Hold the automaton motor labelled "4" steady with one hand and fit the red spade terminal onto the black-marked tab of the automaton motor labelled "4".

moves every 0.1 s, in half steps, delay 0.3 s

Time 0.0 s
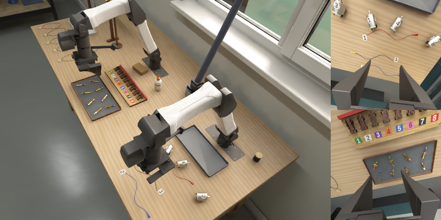C549 R426693479502600500554499416075 L506693356500600502555501416075

hold
L508502499500510500500
L520504496500524500460
L535506495500538500460
L545506494498550502479
L547500490495556506500
L546494484495558510500
L544496482493560509500
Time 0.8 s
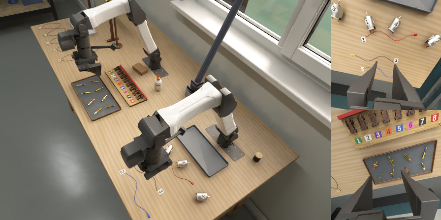C549 R426693479502600500554499416075 L508695356503600503548501412032

L544500480495562508500
L542506480495562506500
L542510480495564506500
L540512479493564505500
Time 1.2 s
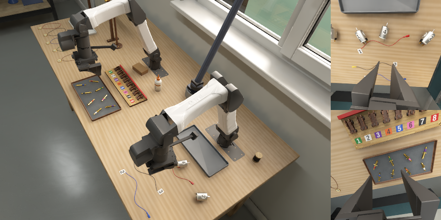C549 R426693479502600500554499416075 L515696356502600502525502403032

L540514479493564505500
L536514479493564505500
L534518477493562505500
L534522477493562505500
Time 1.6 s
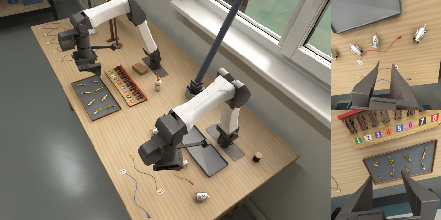C549 R426693479502600500554499416075 L522698355502600502499502400032

L532526477493564505500
L530528477493564505500
L526528476492564505500
L522530478492562505500
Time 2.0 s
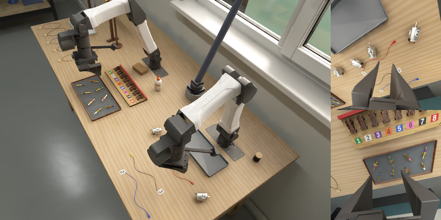C549 R426693479502600500554499416075 L528701354502600502473502404032

L520534478492560505500
L518534480492550505500
L516534477
L512526479494524503500
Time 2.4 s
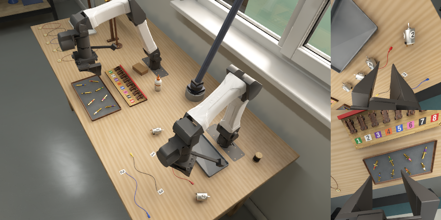C549 R426693479502600500554499416075 L533706353501600501449502414032

hold
hold
L497500488494506503500
hold
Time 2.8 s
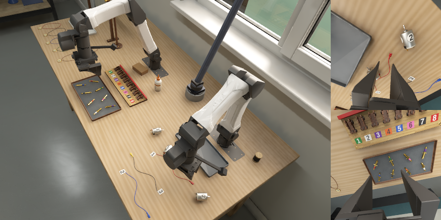C549 R426693479502600500554499416075 L537712352501600501436502423032

hold
hold
L505500494496502500491
L503506490494506499500
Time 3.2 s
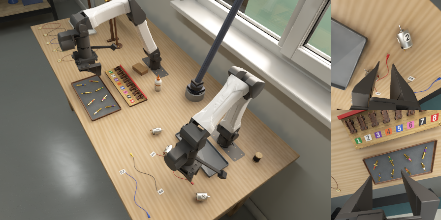C549 R426693479502600500554499416075 L536712351500600500434500425032

L499516484490510497500
L499524484490512497500
L499530486490512495500
L501534490492510495500
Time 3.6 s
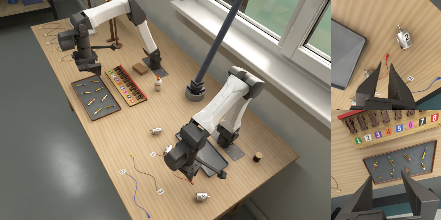C549 R426693479502600500554499416075 L536712350500600499433499426023

L503538494494510495500
L502538498496508496500
L502534498498506496500
L502528498
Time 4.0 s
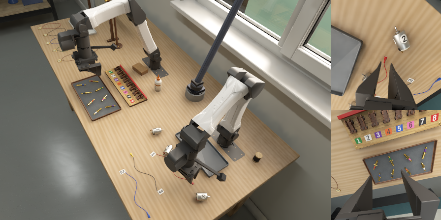C549 R426693479502600500554499416075 L536715349500600496430497428023

L502524498498504496500
hold
hold
L504512500
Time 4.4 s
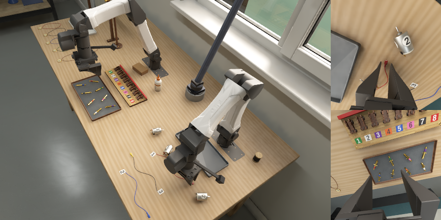C549 R426693479502600500554499416075 L536719349501600496429498429023

hold
hold
L504510500500504496477
hold
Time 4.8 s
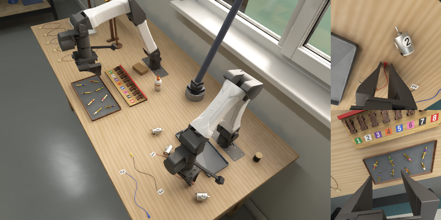C549 R426693479502600500554499416075 L536720349501600495429497429023

hold
hold
hold
hold
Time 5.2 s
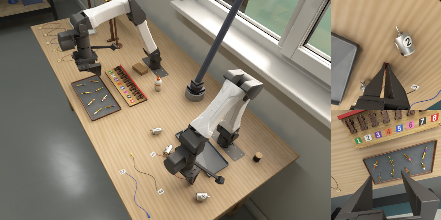C549 R426693479502600500554499416075 L536720349502600496429498430006

L486488503
L469466507
L445434513500500498500
L424406515498494500500
L420392523498478500500
L429390536500460498500
L441396551505448494500
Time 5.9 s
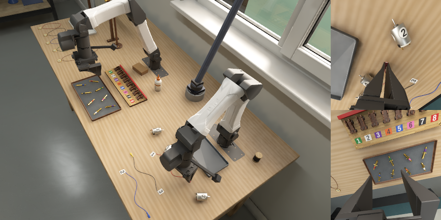C549 R426693479502600500554499416075 L529713350500600494427496432006

L448400564505438494500
L453404572504434496500
L457408580504434498500
L456416584504434504500
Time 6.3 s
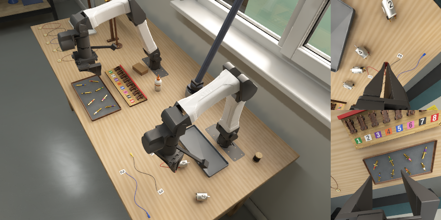C549 R426693479502600500554499416075 L513696354495600493438491422006

L454426586503436510500
L450442590505436514500
L443458595507438517500
L435478599509438517500
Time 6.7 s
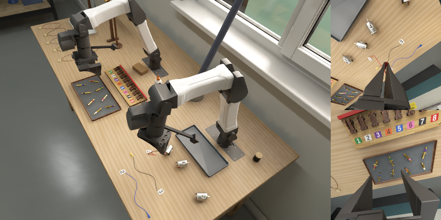C549 R426693479502600500554499416075 L503682364490599492460488409006

L427492602513438517500
L423502604515436517500
L419506601519436518500
L413506603520436520500
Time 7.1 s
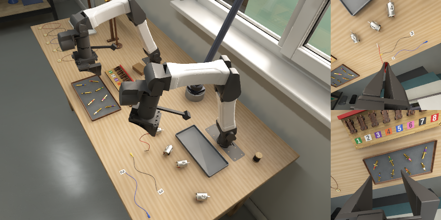C549 R426693479502600500554499416075 L495676377482598492480488403006

L408504604522436520500
L404504606522438520500
L406508608525438516500
L416524609525438508500
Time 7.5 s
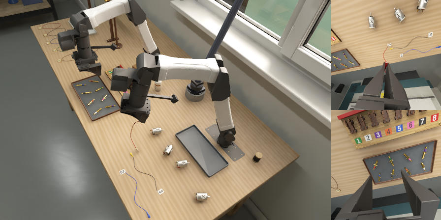C549 R426693479502600500554499416075 L483676393475597495508497400006

L432544606524440496500
L465576597518448483500
L498606586511458469500
L532628573504472460500
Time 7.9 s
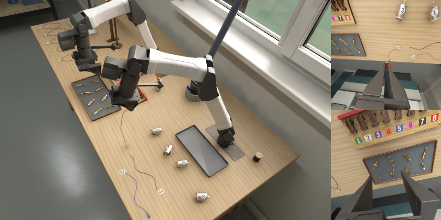C549 R426693479502600500554499416075 L471677408470595498532508406006

L549642561500480460500
L554646551497488468500
L548640544496490478500
L537620539
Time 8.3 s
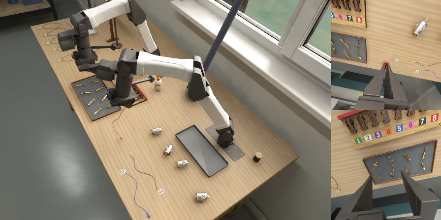C549 R426693479502600500554499416075 L473692420485599499546506411006

L523594536
L509566531
L500540524501496514500
L490514517
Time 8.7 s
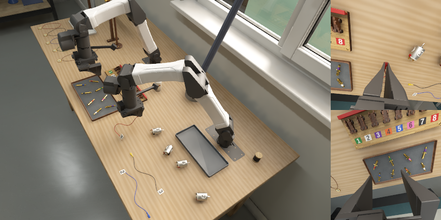C549 R426693479502600500554499416075 L483712425501600496548496412006

hold
hold
hold
hold
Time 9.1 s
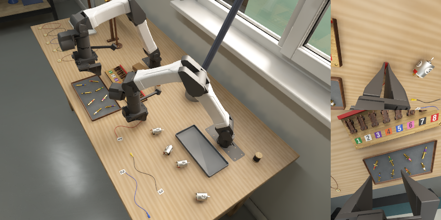C549 R426693479502600500554499416075 L485720428501600496549496413006

hold
hold
hold
hold
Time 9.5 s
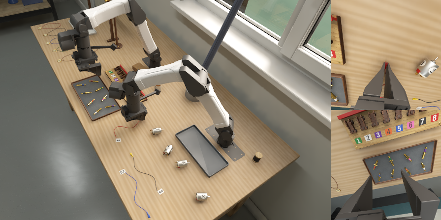C549 R426693479502600500554499416075 L484719428498600497549499413006

L498486502499498506520
hold
hold
hold
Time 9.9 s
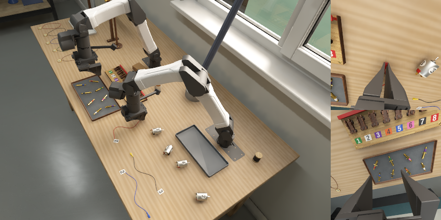C549 R426693479502600500554499416075 L484719428498600497549499413007

R504500496
R522502480
R546504460502500498460 L496480502
R576506430502500496460 L498456502
R600506409504500496466 L498426500
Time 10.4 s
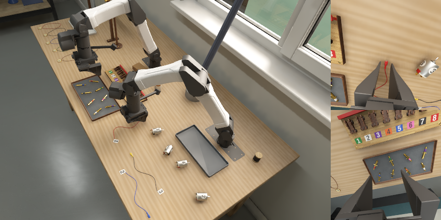C549 R426693479502600500554499416075 L484719428498600497549499413026

R616502396504504496500 L502386496
R620502392 L507354487499500510500
R624502393504510496500 L532352457497506514500
R622506392 L563374423493512513526
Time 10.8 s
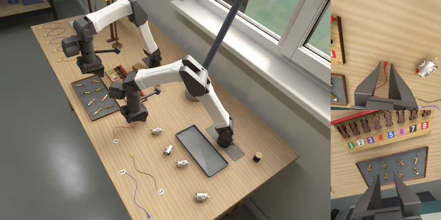C549 R434695472504600501557499418032 L484718428498600497549498413026

R620510390505512494500 L590416392491518513500
R619514386505512492500 L604460369487522511500
R619522386 L607490363485526511500
R618532392505512490500 L596502366487530515500
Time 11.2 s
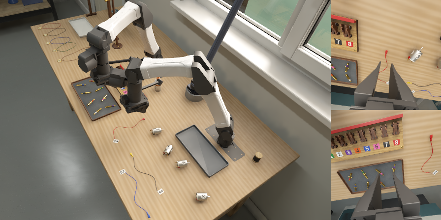C549 R454695454504600503559500419032 L486698424489599498548503412043

R611552405509512491500 L584502371488534521500
R597570420511512491500 L578498370488536525500
R578584439 L576498370488536527500
R558588453 L575502376488538527500
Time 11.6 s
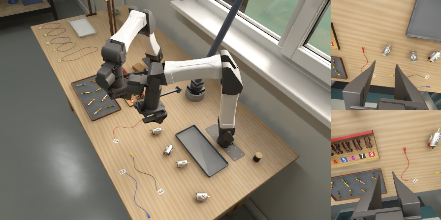C549 R468697439506600503559499420032 L502695407488599494543500410052

R540576461 L570518386490540525500
R527562468 L563536397490540521500
R518550480 L548552416492538517500
L532560435493536515500
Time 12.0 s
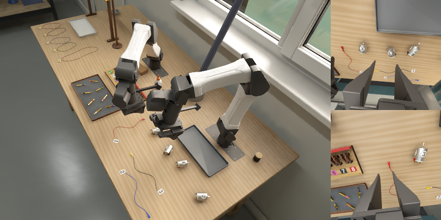C549 R482708429509599508558502418032 L518695385476597489534498406052

R509528493502504496500 L514554453
R508522497 L503542468
L492524479
hold
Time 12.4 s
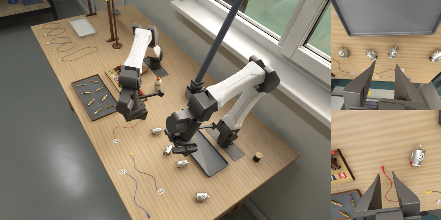C549 R484712426508599506556501417032 L528703372471595490524497403052

hold
hold
hold
hold
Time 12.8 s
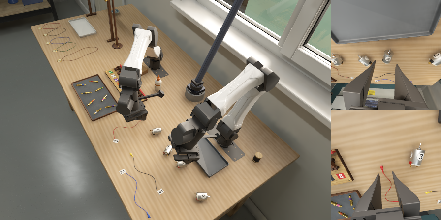C549 R484712426508599506556500417032 L529707370468594491518496402052

hold
R502520500500498502500 L499520494497502506500
R498522500497494508491 L499540488493502505494
R494522501495492512500 L501558490
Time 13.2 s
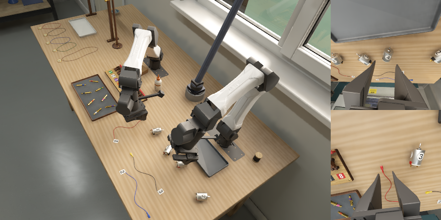C549 R484712426508599506556500417032 L528707369466594490517496401052

R492516503493488515500 L501562492496504504500
R490508501488486517500 L499554494496504502500
R490498499486486519500 L499542494498502502500
R490494495484488517500 L498530496
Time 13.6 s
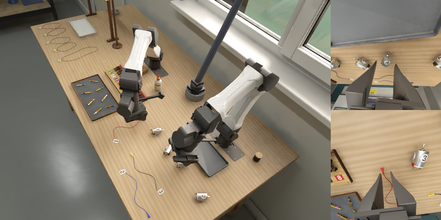C549 R484715427507600507557502418023 L529713369466594490516495401046

R493496493
R494502495489492511500
R494506497493494507500
R496502498
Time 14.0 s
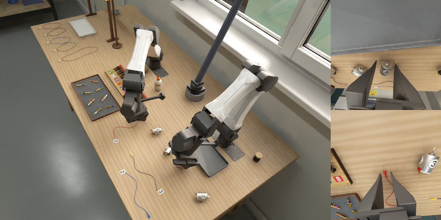C549 R483718428500600504561503420023 L530718369466593489516495401046

R496496496 L502508498
hold
hold
hold
